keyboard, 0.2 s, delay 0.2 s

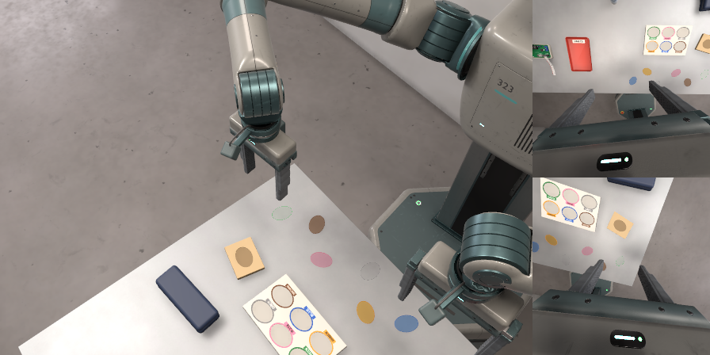R -42 895 578, -1 100 0, -70 -1 71, 82. L 238 821 260, 0 100 0, -72 0 69, 128. Camera 1100, -4 84 55, 100 5 0

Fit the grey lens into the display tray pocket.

R> d38 f19 s21 e1 x22
